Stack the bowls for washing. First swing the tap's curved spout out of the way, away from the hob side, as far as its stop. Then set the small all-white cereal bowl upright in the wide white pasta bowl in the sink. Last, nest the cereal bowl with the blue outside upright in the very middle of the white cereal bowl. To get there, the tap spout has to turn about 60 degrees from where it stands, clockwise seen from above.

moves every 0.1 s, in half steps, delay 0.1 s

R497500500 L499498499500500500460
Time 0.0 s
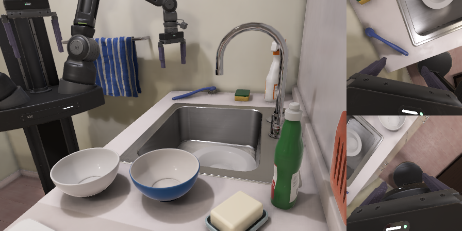C522 R396520441501600500418500442110e314448465 L496556549500600500418500442110e419453542

L501496487499500499460
L505494469497498497460
L513492443494494494500
L520488416493492493460
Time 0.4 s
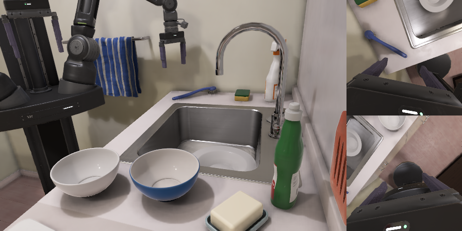C522 R395520441501600500418500442110e314448465 L498555542502600498420500441093e419453542

L524486401493490490460
L525484394491490489464
L527484392490490490500
L527484392490490490500
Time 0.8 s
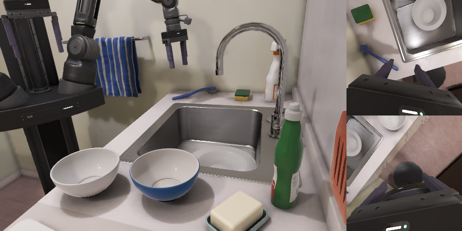C522 R395521441501600500418500442110e314448465 L504552520510599492424502435057e420453540

L527484392489490489500
L527484392489490489500
L527484392489490489500
L528482394489490489500
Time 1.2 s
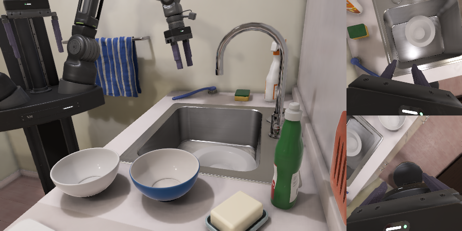C522 R396521441501600500418500442110e314448465 L510549496518597486430503429048e425454537

L525484394490490490500
L527484392490490490500
L528484394489490489500
L530484395490490487500
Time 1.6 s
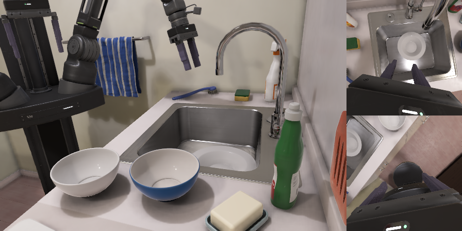C522 R396521441501600500418500442110e314448465 L516546475525595481435502424048e430455533

R497498500 L537484405491490489500
L544488420490492490500
L553492440490492490500
L559494454491492492500
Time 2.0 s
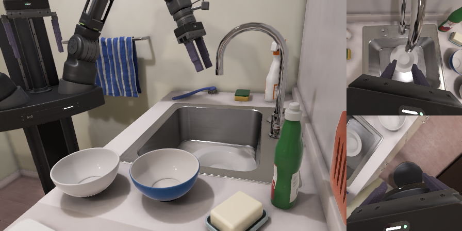C522 R396520441501600500418500442110e314448465 L527544454534591476442501419048e441460523

L555496464493494493500
L542498474496496493500
L525496486
hold
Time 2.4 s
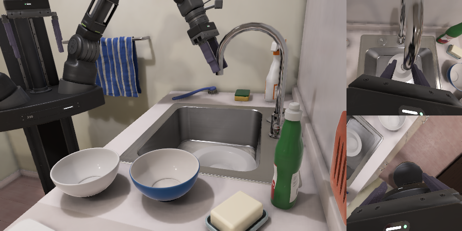C522 R396520441501600500418500442110e314448465 L536543447538589475444500417048e446464518

L499498501499500499500
hold
hold
L502496507
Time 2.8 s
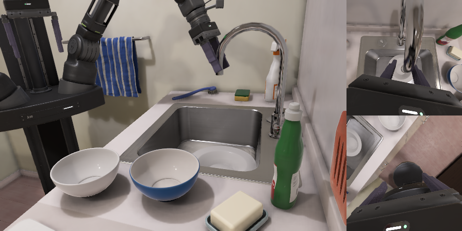C522 R396520441501600500418500442110e314448465 L537543447539588474444500417048e446465517

L507494518499502499500
L515494531499506496500
L519496541497510494500
L528496552493514493500
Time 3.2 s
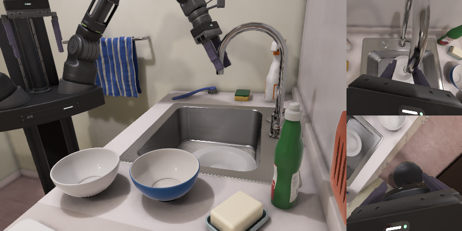C522 R396520441501600500418500442110e314448465 L540543452540587472442500419048e446464519

L539496560491516492500
L547496560493518490500
L553498557493518490500
L557498550493518490500
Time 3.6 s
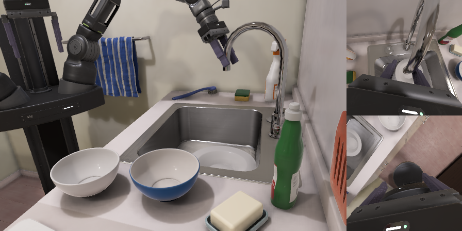C522 R396520441501600500418500442110e314448465 L551542466541583461431500428048e448466527

L561498543491518492500
L567496537491518492500
L570496532491518492500
L563496525491516492500
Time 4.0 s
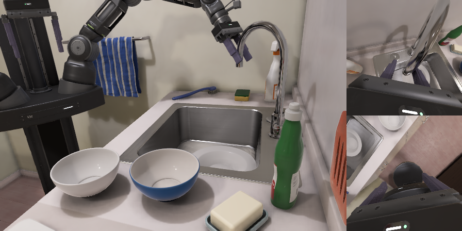C522 R396520441501600500418500442110e314448465 L566542475539577450421500438048e459477531

L554496516493512493500
L538496509494510494500
L524498504496506496500
L513498504497502497500
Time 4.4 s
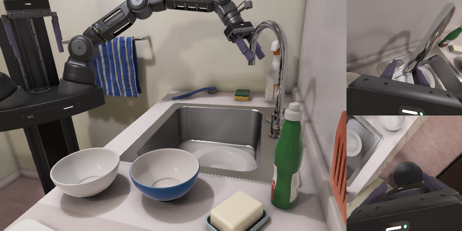C522 R396520441501600500418500442110e314448465 L575542477537574443417500445048e466488530

hold
hold
L500498503500498500485
L485498507500496500500
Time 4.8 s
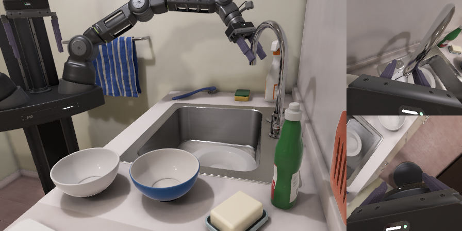C522 R395520441501600500418500442110e314448465 L575542477537573443416500446049e467489530

L465498519
L441496540500498500500
L427496558501498501500e441438549
L414506534502496507500
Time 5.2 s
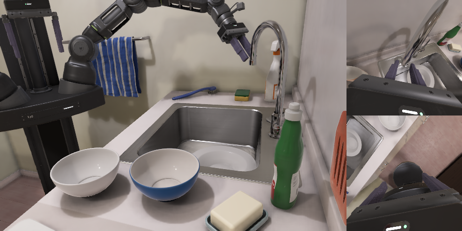C522 R396520441500600500418500442110e314448465 L565542485539573444418500443034e457476539

L404516493503492514500
L403520456506492517500
L410522438506492517500
L414522430504490518500
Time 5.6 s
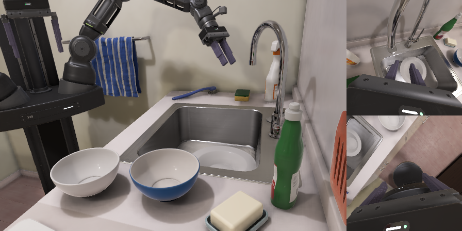C522 R395520441500600500418500442110e314448465 L545547478534579448422493438034e446465537

L414522430504490518500
L413520429504490518500
L414520430506490517500
L414520430506490517500
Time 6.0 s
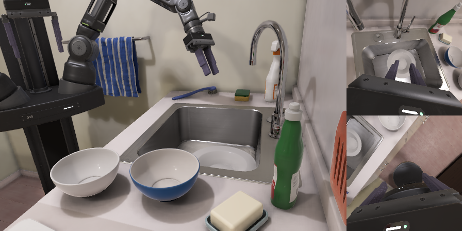C522 R396520441500600500418500442110e314448465 L527552463527584454429486431034e441461533

L414522430504490518500
L414522430504490518500
L414520430504490518500
L413520429503490517500
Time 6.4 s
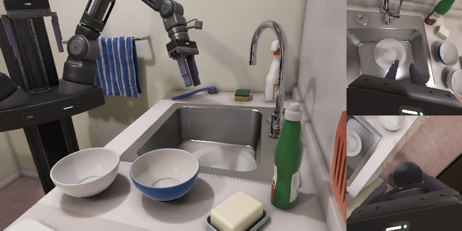C522 R396520441500600500418500442110e314448465 L508557447519589459437479426034e440460528

L414520430504490515500
L414520430506490517500
L414520430504490518500
L414520430503490517500
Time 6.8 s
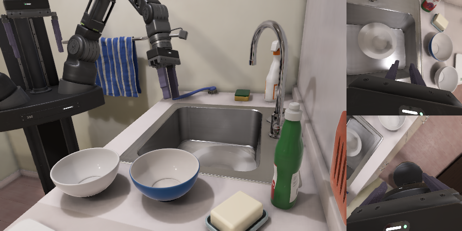C522 R396520441501600500418500442110e314448465 L490562431510593463445475420034e442462521

L414520430503490517500
L413520429503490517500e518518453
L414520430504490515500
L414518430504490515500
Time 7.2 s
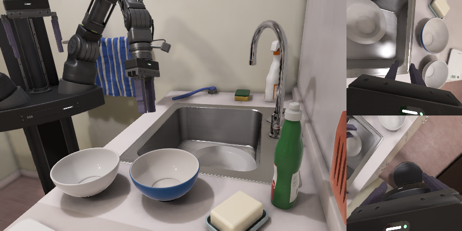C522 R396520441501600500418500442110e314448465 L471567416502594467455471415034e445465510

L413520432503490517500
L417520433503490517500
L424516437503492514500
L440512453502494510500
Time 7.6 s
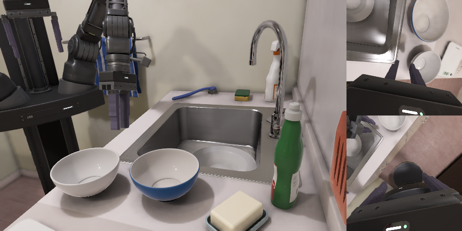C522 R396520441501600500418500442110e314448465 L453572401492595470465469411034e446470496

L461508471500496508500
L481502488
L494498497
hold
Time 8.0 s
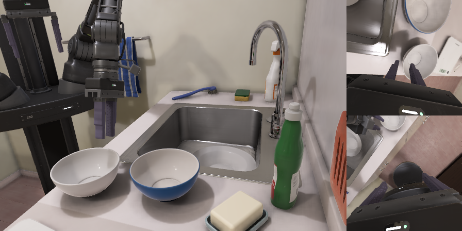C522 R395520441501600500418500442110e314448465 L448573397489595470468468411034e445472492

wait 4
L497496503
hold
hold
hold
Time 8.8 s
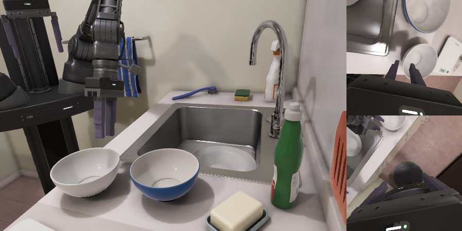C522 R395520441501600500418500442110e314448465 L448572397489595470468468411034e445471493

L497510497
L494524494
L491536489
L493542487
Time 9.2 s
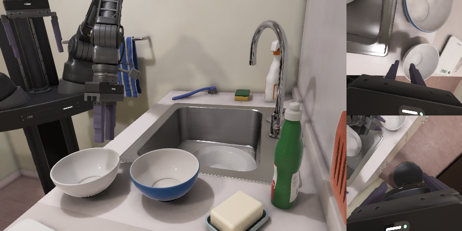C522 R395520441501600500418500442110e314448465 L447577395489595470468468411034e446473490

L493536490
L493524493
L494512497
hold
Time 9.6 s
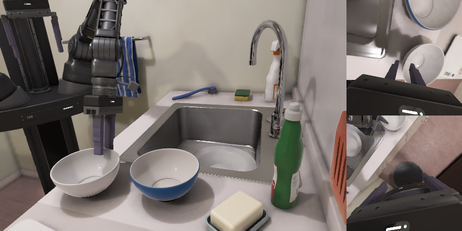C522 R395520441501600500418500442110e314448465 L446584393489595470468468411034e446476486

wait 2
L500498500500498500466
hold
L499498501
hold
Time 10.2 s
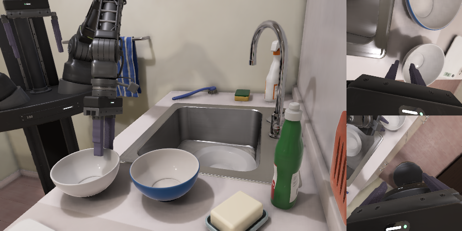C522 R395520441501600500418500442110e314448465 L446584393489595470469468410034e446476486

hold
hold
hold
L499498501
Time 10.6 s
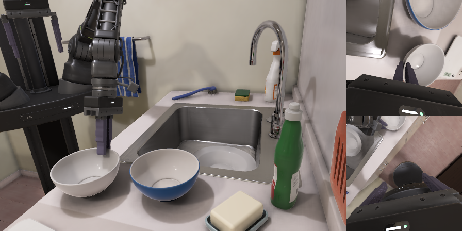C522 R395520441501600500418500442110e314448465 L446584393489595470469468410005e446476486

hold
hold
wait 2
L499478501
L499454501
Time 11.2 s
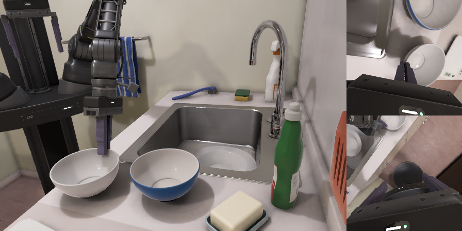C522 R395520441501600500418500442110e314448465 L446584394489595471469469410005e446476486

L497422497e495478526
L500400500
L513394510
L529404522
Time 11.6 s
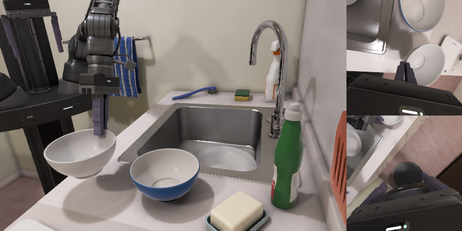C522 R395520441501600500418500442110e314448465 L447564394490595471468469410005e444470493

L556440543497498500500
L577474558497496500500
L587492568499494501500
L587496568
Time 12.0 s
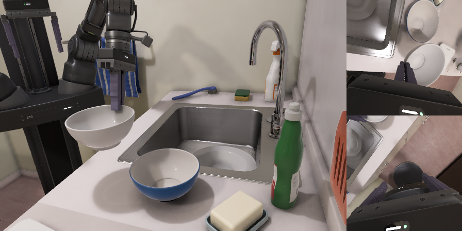C522 R396520441501600500418500442110e314448465 L463556406490595470471469410005e445467503

L586498567499496499500
L586496567499494499500
L587496568
L587496568497496500500
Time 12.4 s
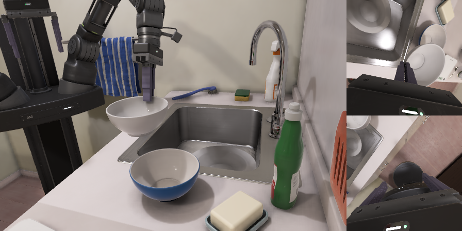C522 R396520441501600500418500442110e314448465 L483556421491595470473469409005e448467511

L587496565497494500500
L587496565499494499500e522514524
L586496567
L586498567499496499500
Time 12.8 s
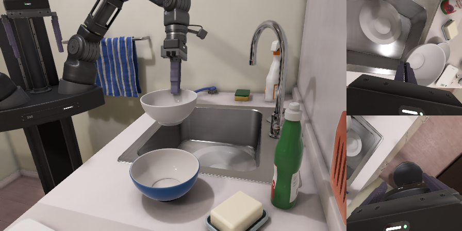C522 R396520441501600500418500442110e314448465 L502556436492595470476469408005e452470516

L584504565497494500500
L583512564497494500500
L579530563499494499500
L573546557499494499500
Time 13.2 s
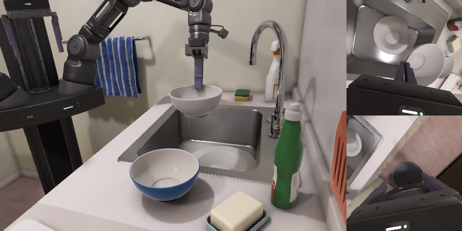C522 R396520441501600500418500442110e314448465 L519559448493595469479469407005e457474518

L560564547499494499500
L549580539499494499500
L534594528
L523600519497496500500
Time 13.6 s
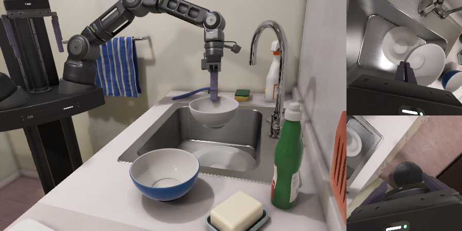C522 R396520441501600500418500442110e314448465 L533578459494595470483469406005e466487518

L513602513
L509602508499496499500e528558500
L506600506499496499500e527562501
L504592504497496500500
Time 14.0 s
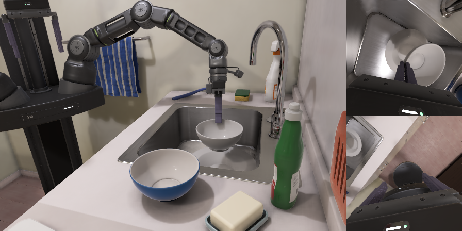C522 R396520441501600500418500442110e314448465 L536602461495595470486469406005e472500517

L503568506
L500542503497498500500
L500516500
L497502500
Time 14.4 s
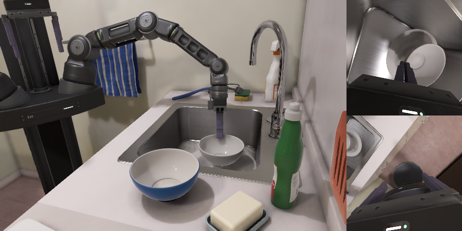C522 R396520441501600500418500442110e314448465 L537614462496595469488469406005e474507516

L497494500
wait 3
L496494499
hold
hold
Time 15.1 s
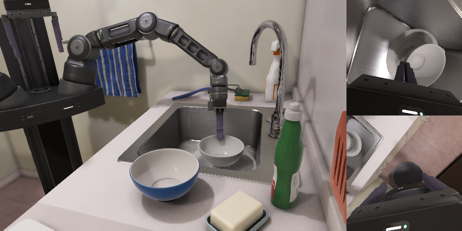C522 R396520441501600500418500442110e314448465 L537614462496595469488469406005e474507516

L497494500496500501500
hold
L497494500
L499504499
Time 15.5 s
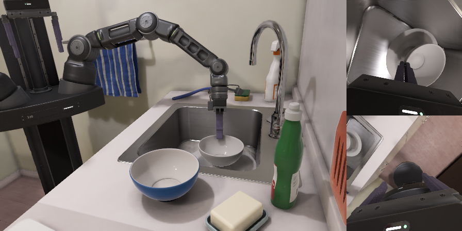C522 R396520441501600500418500442110e314448465 L537614462495595469488468406005e474507517

L499520501496500499500
L500532503
L500536503
L497532500
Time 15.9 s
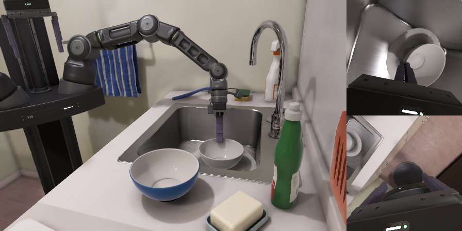C522 R396520441501600500418500442110e314448465 L537620462496595468488468406005e475513516

L497520500
L499508501
hold
L499496499
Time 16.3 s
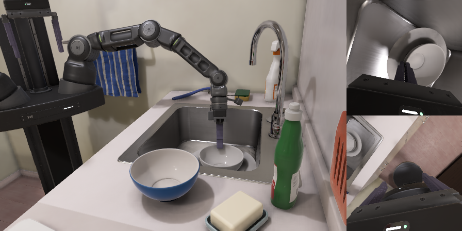C522 R396520441501600500418500442110e314448465 L537625462496595468488467406005e476515516

hold
hold
L497498500500500500529
hold
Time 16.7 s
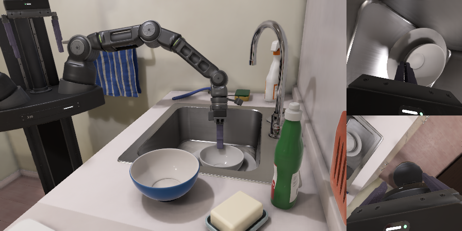C522 R396520441501600500418500442110e314448465 L537625462496595468488468406005e476515516

hold
hold
L497498500500500500500
L497498500
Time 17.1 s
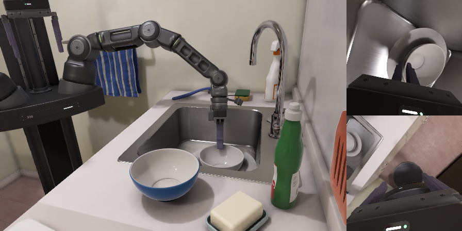C522 R396520441501600500418500442110e314448465 L537625462496595468488468406022e476516515

hold
hold
hold
hold
L499478507
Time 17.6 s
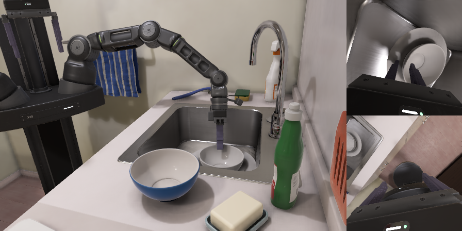C522 R396520441501600500418500442110e314448465 L537625462496595468488468406034e476516515

L499456510
L493432504
L484412490
L478402473500502500500
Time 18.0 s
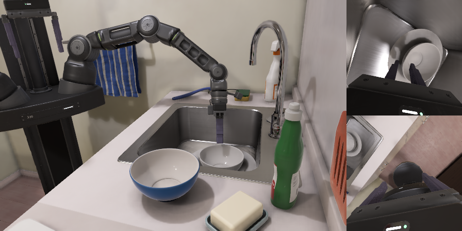C522 R396520441500600500418500442110e314448465 L537617463496595468488468406034e475509517

L475400462
L470404454500502500500
L467408448500502500500
L462416441501504501500
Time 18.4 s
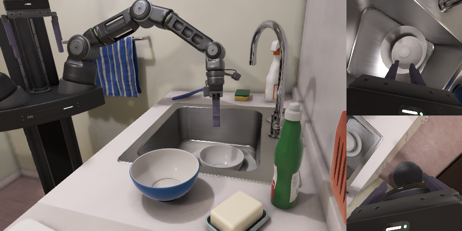C522 R396520441500600500418500442110e314448465 L531593454496595468486468406034e468491515

L458422434
L452434426
L448444419500502500500
L447456414500504500500
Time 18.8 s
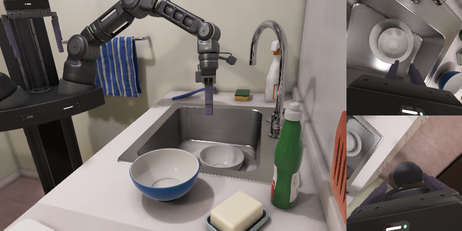C522 R396520441500600500418500442110e314448465 L522577438495595469485468406034e463484509

L445466410e488498463
L442480407
L444490409500502500500
L442496407
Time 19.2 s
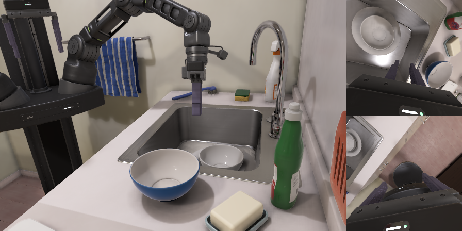C522 R396520441500600500418500442110e314448465 L510571418494595469483469406034e460484499

L442500407499502499500
L445502410499502499500
L449502417
L461500437499502501500
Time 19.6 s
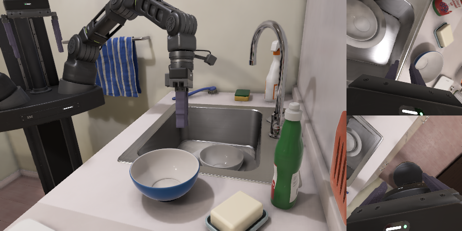C522 R396520441501600500418500442110e314448465 L498572398494595469482469407034e456488486

L473500459
L486500483
hold
L499496501
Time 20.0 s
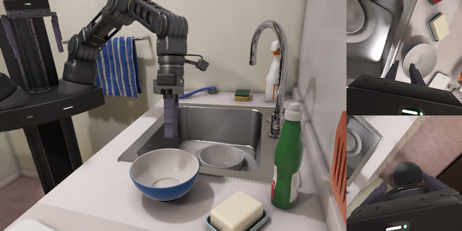C522 R396520441501600500418500442110e314448465 L494572390493595469481468407034e455490482

hold
L497500500
L497510497
L497524494
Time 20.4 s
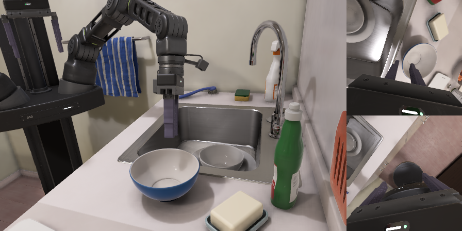C522 R396520441501600500418500442110e314448465 L493573390493595469481468407034e455491482

L496536490
L494542489
L493536490
L496524493
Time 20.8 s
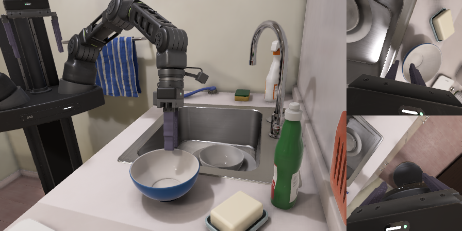C522 R396520441501600500418500442110e314448465 L493582388493595469481468407034e456495479

L497512497
L497502500
hold
hold
L499498501500500500466
